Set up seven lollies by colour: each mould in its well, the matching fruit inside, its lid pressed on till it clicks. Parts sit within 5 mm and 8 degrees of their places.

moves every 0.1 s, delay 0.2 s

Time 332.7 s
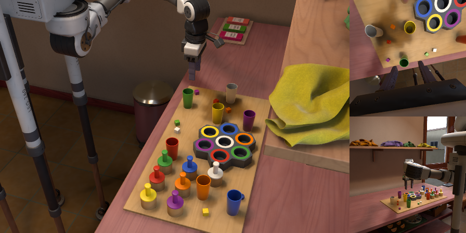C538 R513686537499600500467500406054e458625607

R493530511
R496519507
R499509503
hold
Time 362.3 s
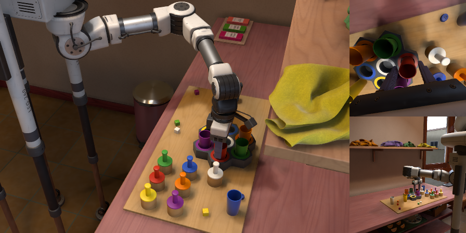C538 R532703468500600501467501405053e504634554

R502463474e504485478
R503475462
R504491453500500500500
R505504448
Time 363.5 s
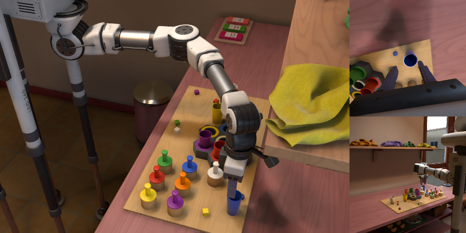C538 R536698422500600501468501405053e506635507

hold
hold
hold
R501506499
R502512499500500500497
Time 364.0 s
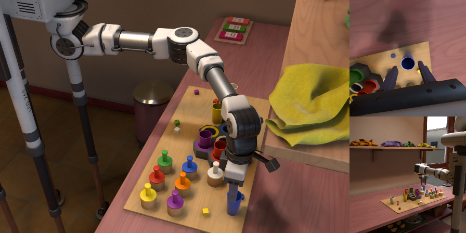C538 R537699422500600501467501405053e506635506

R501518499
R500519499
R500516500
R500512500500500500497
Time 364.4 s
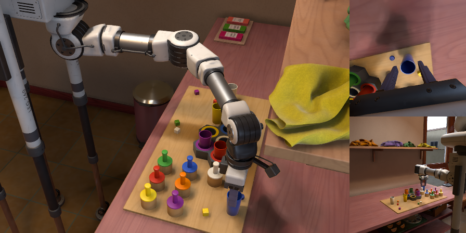C538 R537706421500600501467501405050e506639505

hold
R500502500500500500497
hold
R500500500500500500497
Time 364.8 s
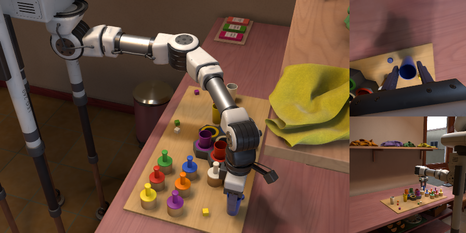C538 R537708421500600501467501405044e506640505

hold
R500500500500500500497
hold
R500500500500500500497
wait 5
R500492501
R500483502
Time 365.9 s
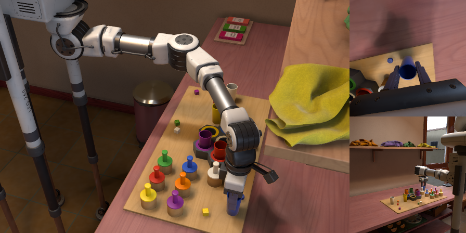C538 R537708421500600501467501405040e506640505

R501470510
R502463519
R503462532
R503467541
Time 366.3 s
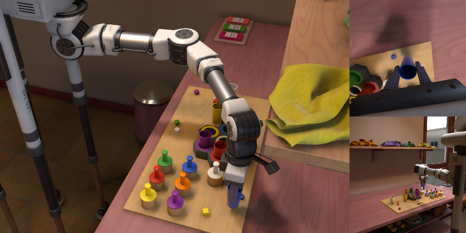C538 R537696426500600500467500405040e506634510

R504475549
R504482551
R504488554
R504491554
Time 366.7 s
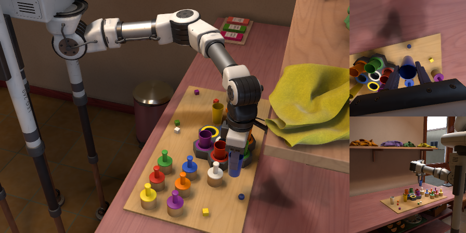C538 R539687444500600500468500405040e508628529

R504494555
R504496555
R504498556
R504501555
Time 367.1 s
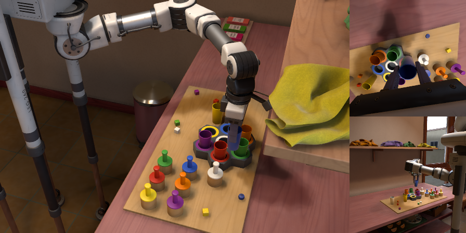C538 R540684466500600500467500405040e505626549

R504506555
R504511553
R504520547
R503527538
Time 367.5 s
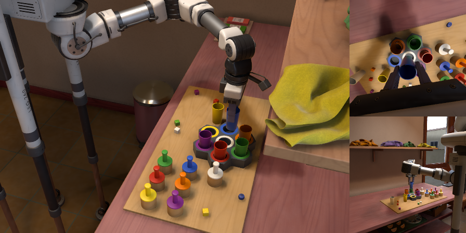C538 R542687491500600500467500405040e498627568

R502526524
R501521511
R501513502
R500508500
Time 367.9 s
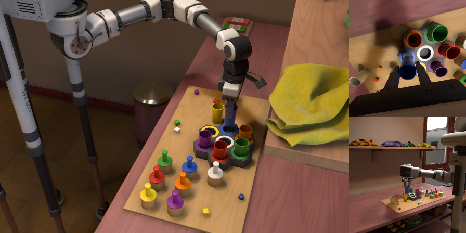C538 R543696500500600500467500405040e494632576

R500504500
R500501500
hold
hold
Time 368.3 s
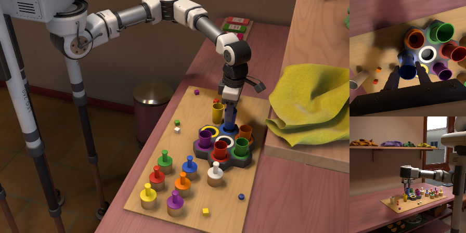C538 R543698500500600500467500405040e494633575

hold
R500504500
R500509500
R500516499
R500518499
R500517500
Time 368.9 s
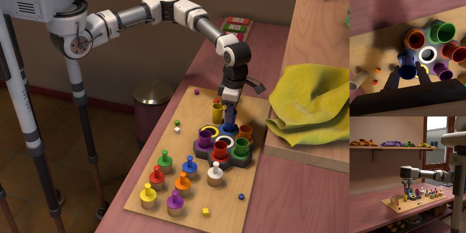C538 R543700500499600500467500405040e495635575

R500512501500500500514
hold
R500501500
hold
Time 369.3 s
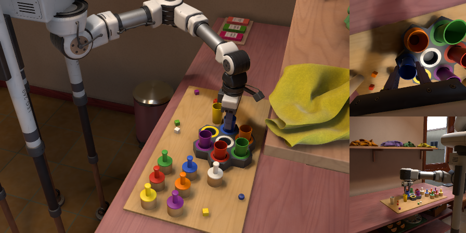C538 R543706500499600500467500405040e495637575

hold
hold
R500493500
R500484501
R498472505
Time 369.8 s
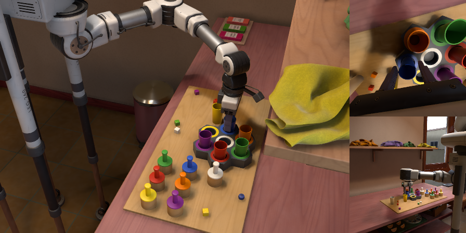C538 R543705499499600500467500405054e495637575

R495465510
R492471520
R488485529500500500500
R486503536
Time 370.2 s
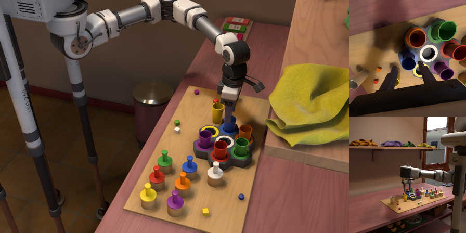C538 R541693504500600500467500405054e492630579

R486514537e476510530
R489517529
R493514518
R497508507
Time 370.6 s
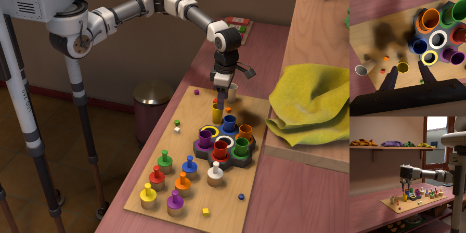C538 R536697517500600500468500405054e483633590

R499503502
hold
hold
hold
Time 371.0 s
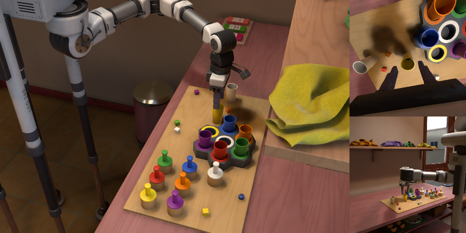C538 R535699519500600500467500405054e481633592

R500506500
R500512500500500500497
R500518499
R500519499
R500517500
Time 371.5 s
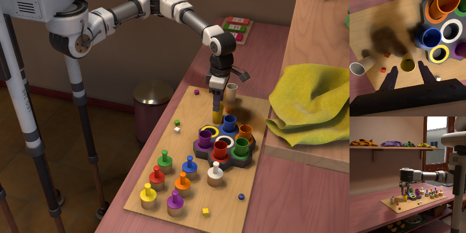C538 R535704519500600500467500405054e482635592

R500511500500500500497
R500506500500500500497
R500502500500500500497
R500500500500500500497
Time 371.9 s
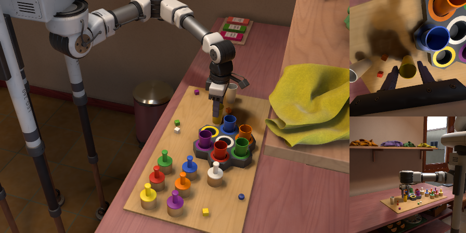C538 R535708519499600500467500405047e482638591

R500499500500500500497
R500500500500500500497
R500500500500500500497
R500500500500500500497
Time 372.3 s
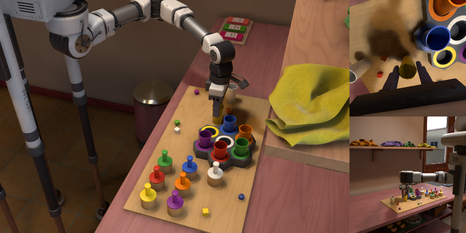C538 R535708519500600500467500405042e482638591

R500500500500500500497
hold
R500500500500500500497
hold
R500500500500500500497
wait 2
R500496500
R500490499
R499479495
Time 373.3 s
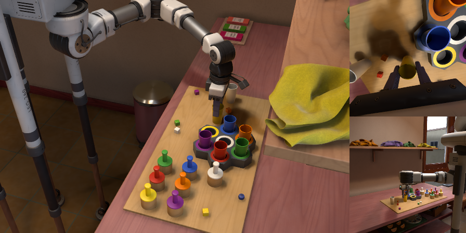C538 R535708519499600500467500405039e482638592

R496470490
R492469478
R487476466
R485487459
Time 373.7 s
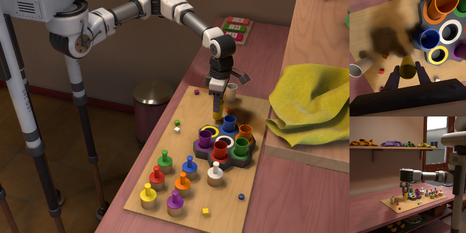C538 R533697515500600500468500405039e483632590

R485496457
R488504466
R493508479
R497509490
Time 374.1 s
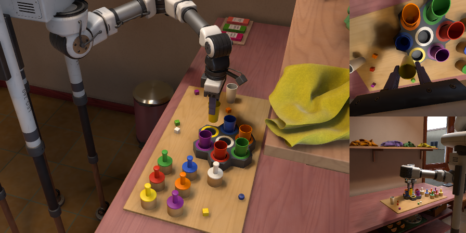C538 R528694500500600501467500405039e491630581

R499508496
hold
R500502501
hold
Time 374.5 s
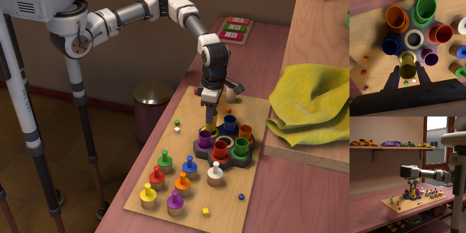C538 R527698496500600501467500405039e492632579

hold
hold
R499505500
R499510501
R499515501
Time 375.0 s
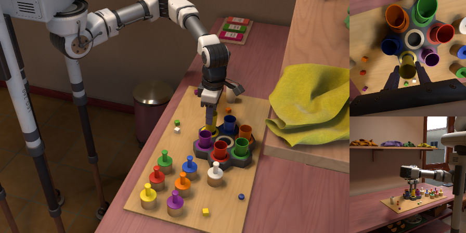C538 R526698496500600501467500405039e492632579

R500518500
R500516500
R500511500500500499514
R500505500
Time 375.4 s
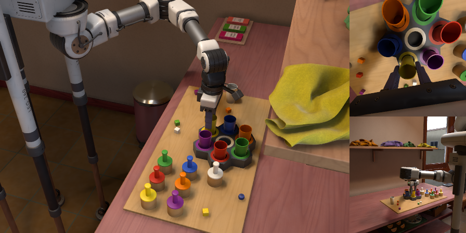C538 R526704497499600501467500405039e492635579

hold
hold
hold
hold
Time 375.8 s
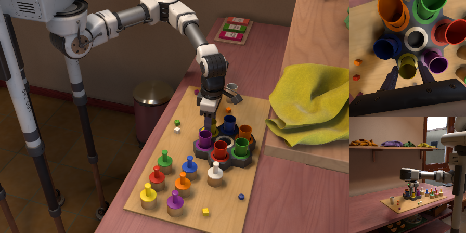C538 R526706497500600500467500405053e492636579

R500493500
R500484501
R502471506
R505462513e492486509
R511465525e487487515
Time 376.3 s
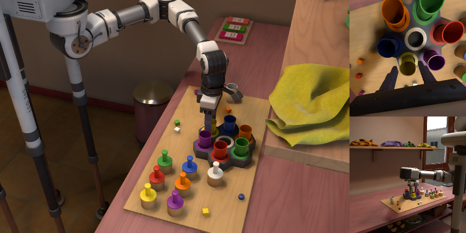C538 R527698498500600500467501405053e491632580

R516476536
R520490544
R522501547500500501500
R522508549
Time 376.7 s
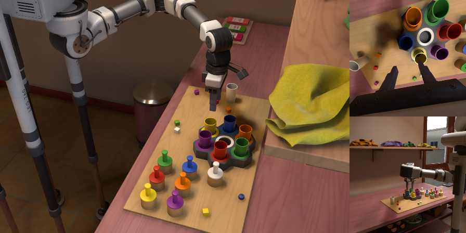C538 R533689511500600500467500405053e485629587

R522510549
R522510549
R522511548
R521512547
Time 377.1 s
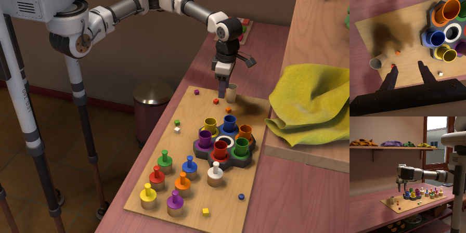C538 R542693530499600500467500405053e478631595

R519512543
R515510532
R509508519
R504505508
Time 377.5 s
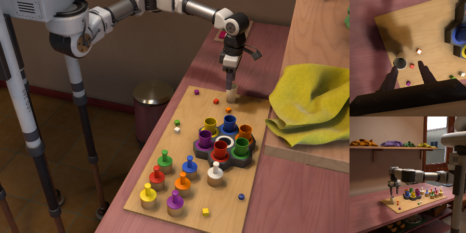C538 R550698548499600500467500406053e475634598

hold
hold
R500499500
hold
hold
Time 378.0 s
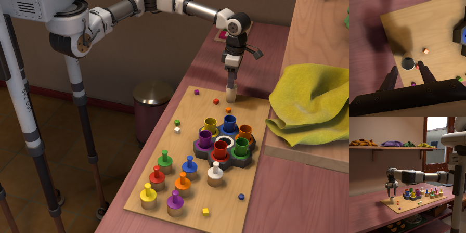C538 R551699550500600500467500405053e475635598

hold
R501506500
R501513500500500500497
R500518499
R500518500
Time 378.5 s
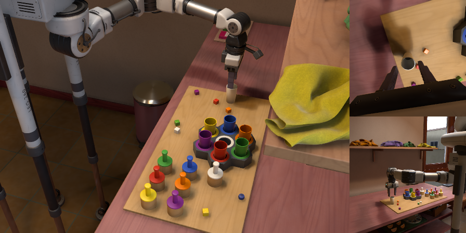C538 R551700550500600500467500405053e475636598

R500515500500500500497
R500511500
R500506500500500500497
R500502500
